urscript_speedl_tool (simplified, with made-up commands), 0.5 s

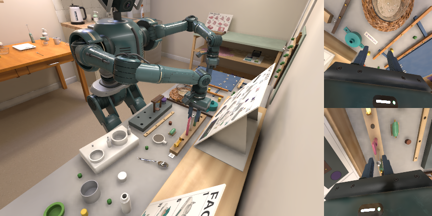R 170 502 619, -1 100 1, -83 -1 56, 25. L 307 442 970, 0 100 -1, 8 1 100, 54. Base. Camera 605, 2 59 81, 100 -4 0

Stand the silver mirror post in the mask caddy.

right: speedl(in_tool([0.000, 0.000, 0.001, 0.00, 0.00, 0.00]), a=5)
right: rq_move(255)
left: speedl(in_tool([0.000, 0.000, 0.000, 0.00, 0.00, 0.00]), a=5)
left: rq_move(130)
set_base([0.000, 0.000, 0.000])
